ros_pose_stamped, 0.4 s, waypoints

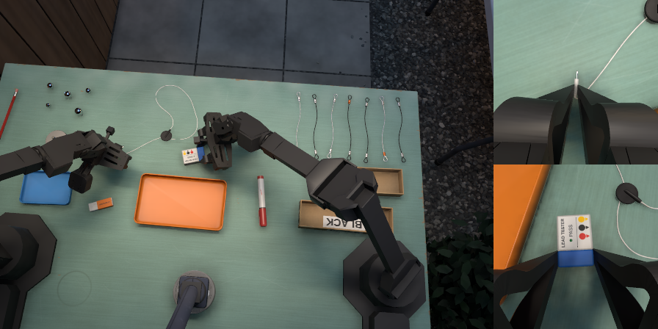R 357 19 14, -13 47 -87, 96 28 1, 39. L 344 249 15, 24 -10 -96, -39 -92 0, 4. Camera 10 -112 1086, 29 1 -96, 7 -100 1
right_pose: {position: {x: 0.3574, y: 0.0190, z: 0.0144}, orientation: {x: -0.582, y: -0.774, z: -0.153, w: 0.198}}
right_gripper: {position: 0.0388}
left_pose: {position: {x: 0.3437, y: 0.2490, z: 0.0149}, orientation: {x: 0.972, y: -0.196, z: 0.130, w: 0.026}}
left_gripper: {position: 0.0038}

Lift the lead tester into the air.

right_pose: {position: {x: 0.3573, y: 0.0191, z: 0.0144}, orientation: {x: -0.582, y: -0.773, z: -0.153, w: 0.199}}
right_gripper: {position: 0.0288}
left_pose: {position: {x: 0.3444, y: 0.2506, z: 0.0124}, orientation: {x: 0.972, y: -0.195, z: 0.128, w: 0.022}}
left_gripper: {position: 0.0188}
